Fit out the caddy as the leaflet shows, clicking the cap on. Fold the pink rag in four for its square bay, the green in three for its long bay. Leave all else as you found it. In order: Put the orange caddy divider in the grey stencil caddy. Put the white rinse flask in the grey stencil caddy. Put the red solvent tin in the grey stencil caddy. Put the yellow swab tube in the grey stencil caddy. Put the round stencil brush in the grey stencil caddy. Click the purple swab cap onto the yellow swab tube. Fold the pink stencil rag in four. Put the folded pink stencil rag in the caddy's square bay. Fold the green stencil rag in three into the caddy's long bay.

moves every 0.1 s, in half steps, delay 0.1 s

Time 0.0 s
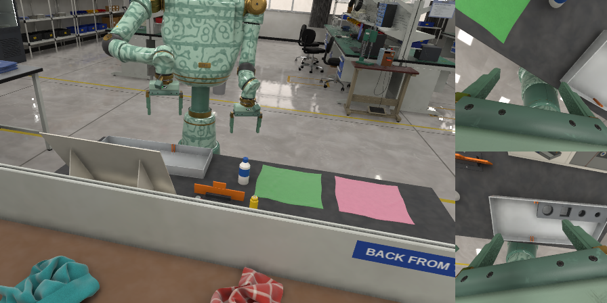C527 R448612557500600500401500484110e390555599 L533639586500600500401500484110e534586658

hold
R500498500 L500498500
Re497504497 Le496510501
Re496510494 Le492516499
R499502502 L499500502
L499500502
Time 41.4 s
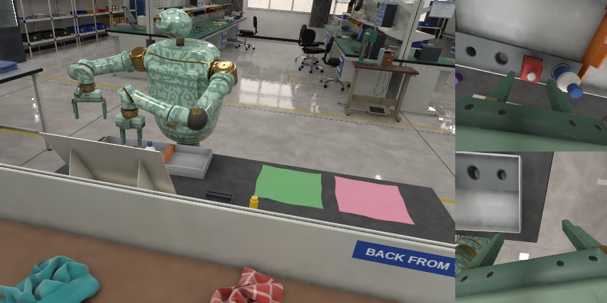C527 R358638599500600500401500486110e325601661 L412650565500600500599500487060e481610549

L535446423500470500500e539458473
L551452420500468500500
L562462420500468500500
L568466422500468500500
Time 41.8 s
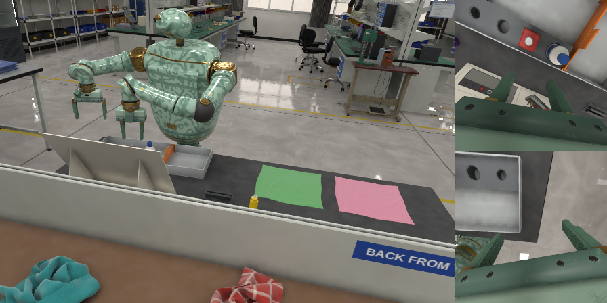C527 R358638599500600500401500487110e325601661 L419638550500600500600500507060e489600543

L573472424500468500500
L577476425500468500503
L580482428501468498500e570488495
L582484429501468498500e566492500
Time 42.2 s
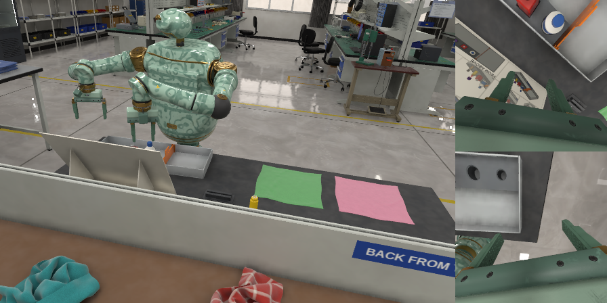C527 R358638599500600500401500487110e325601661 L436631531499600500594501534063e508593539

L583488432500468500500
L584488434500468500500
L586492435501468498500
L588492436498468499500
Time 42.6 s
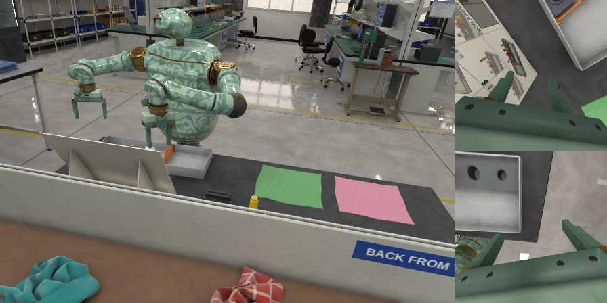C527 R358638599500600500401500487110e325600661 L452629518499600500585500553063e519592540

L589496438498468499500
L591496439500468500500
L591498439500468500500
L591502441498470499500
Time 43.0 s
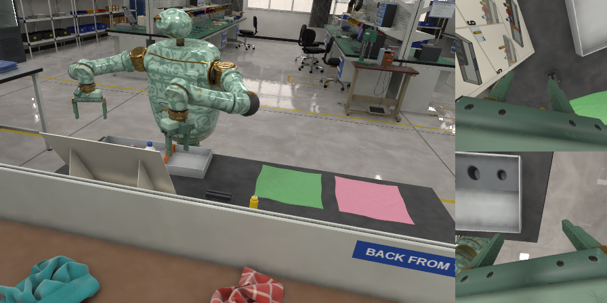C527 R358638599500600500401500487110e325600661 L474628503499600500568500574063e533590543

L592504443499470497500
L593504446501468498500
L594506448500468500500
L596510449498468499500
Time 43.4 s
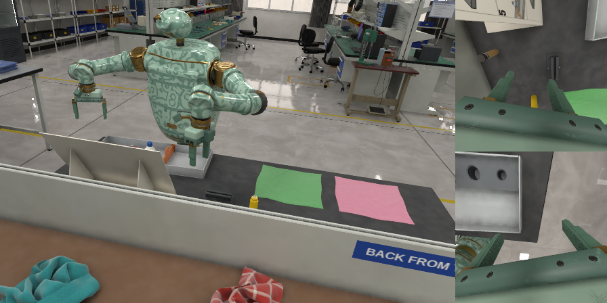C527 R358638599500600500401500487110e325600661 L491629492500600501551499586063e538589545

L596514451498468499500
L596516455498468499500
L599522460498468499500
L599528467498468499500
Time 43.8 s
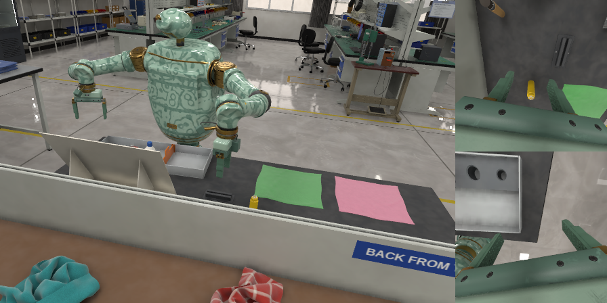C527 R358638599500600500401500487110e325600661 L514633480500600501527500596063e541590547

L597538477498468499500
L592544490498468499500
L573550509499472497500
L550548522499478497500
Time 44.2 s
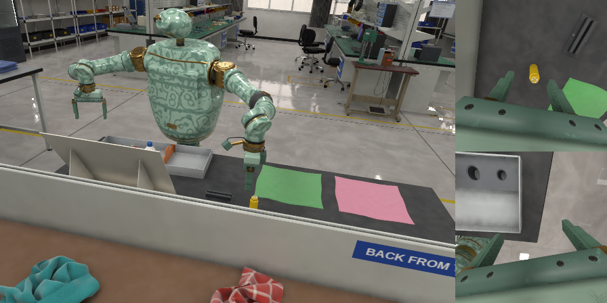C527 R358638599500600500401500487110e325600661 L535641477499600500503500600063e545592549

L526528517500486500500
L510508508
hold
R500500500
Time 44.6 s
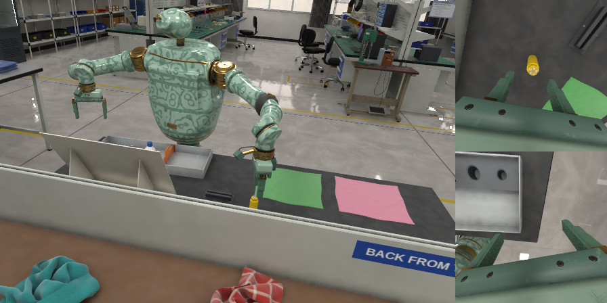C527 R358638599500600500401500487110e325600661 L540647479500600500495500600063e549594551

hold
hold
L497498501
hold
hold
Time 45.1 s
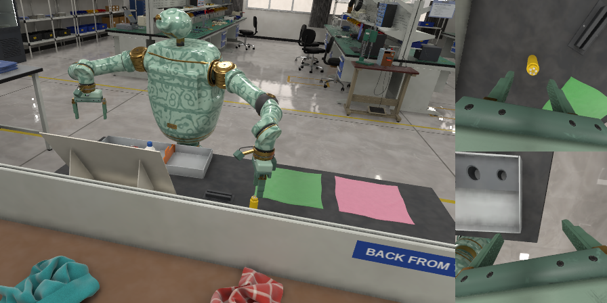C527 R358638599500600500401500487110e325600661 L539646479500600500495500600063e549594551

L500500500
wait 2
L495524502
L490552505
L492570504
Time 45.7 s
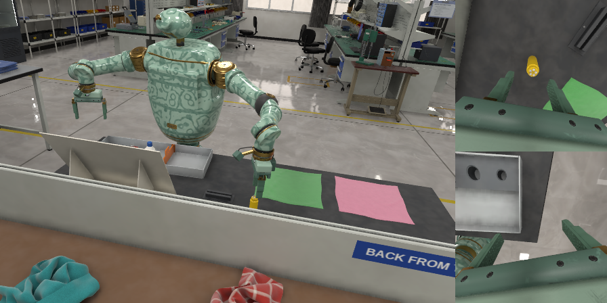C527 R358638599500600500401500487110e325600661 L539648480500600500495500600063e549594551

L497572503
L499560502
L500542500498500499500
L500520500
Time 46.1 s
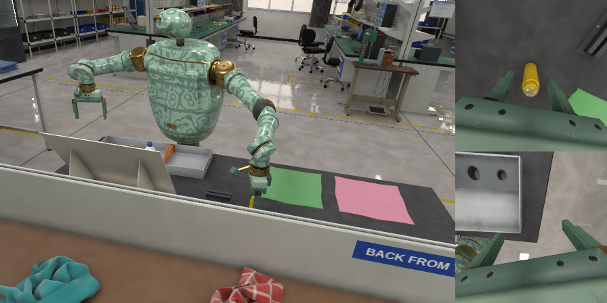C527 R358638599500600500401500487110e325600661 L538664480500600501495499600063e546601551

hold
hold
hold
L500500500500500500460
L500500500500500500460
